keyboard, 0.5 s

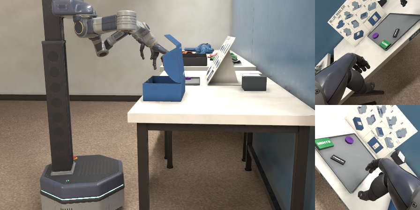R 24 207 1974, -1 100 0, 97 1 23, 65, tips 15 7 125, 24 87 125, 6 86 125, -10 40 66, -21 39 59. L -71 181 2351, 0 100 -1, -96 0 30, 41, tips 15 -19 124, 21 -75 126, 4 -75 125, -13 -76 122, -27 -77 109. Base. Camera 1090, 0 21 98, 100 1 0

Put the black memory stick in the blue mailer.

R> d13 f9 w70 q4 x18 thumb 0 8 0 index 0 -8 0 middle 0 -8 0
